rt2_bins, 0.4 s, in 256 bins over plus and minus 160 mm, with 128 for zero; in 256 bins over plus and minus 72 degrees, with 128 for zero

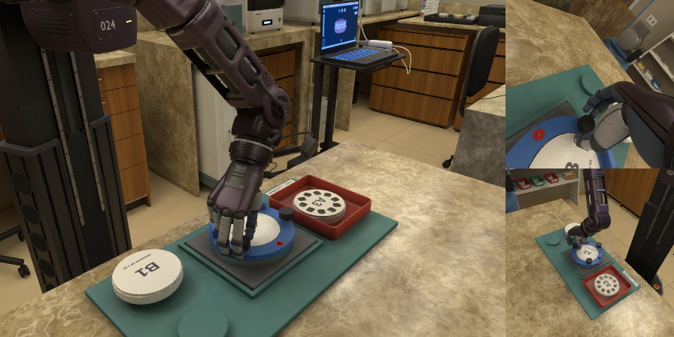R 500 -242 64, 0 0 -100, -6 -100 0, 32, tips 13 17 104, 20 62 105, 5 62 105, -8 34 53, -18 33 48. Base. Camera 699 -678 427, -34 82 -45, 92 39 0

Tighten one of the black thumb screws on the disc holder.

0 128 129 128 128 128 205 153 128 128 128 128 128 128 128 128 128 128 128 129 128 128 129 128 128 128
